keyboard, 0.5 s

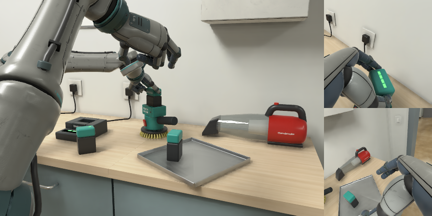R -28 30 588, -3 68 73, 100 1 3, 79, tips 15 1 122, 24 95 121, 6 95 123, -9 31 78, -18 32 70. L -36 171 1082, 63 66 41, 55 -1 -83, 53, tips 15 -14 122, 23 -82 123, 6 -82 123, -8 -29 64, -17 -31 56. Camera 359, 0 22 98, 100 0 0

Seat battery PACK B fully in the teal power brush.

R> x1 L> f20 x15
